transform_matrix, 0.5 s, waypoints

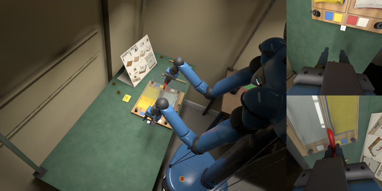R 571 -195 114, 20 3 -98, 97 16 20, 14. L 501 202 106, 27 5 -96, -95 -17 -28, 38. Base. Camera 262 783 1069, 30 -58 -75, -83 -55 9
right matrix: -0.168 0.965 0.201 0.571 0.986 0.164 0.032 -0.195 -0.002 0.204 -0.979 0.114; gripper: 0.014
left matrix: 0.173 -0.947 0.272 0.501 -0.985 -0.166 0.049 0.202 -0.001 -0.276 -0.961 0.106; gripper: 0.038
base: 0.000 0.000 0.000

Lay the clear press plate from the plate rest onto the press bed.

right matrix: -0.172 0.964 0.203 0.561 0.985 0.168 0.035 -0.096 0.000 0.205 -0.979 0.108; gripper: 0.000
left matrix: 0.173 -0.947 0.273 0.501 -0.985 -0.166 0.048 0.203 0.000 -0.277 -0.961 0.107
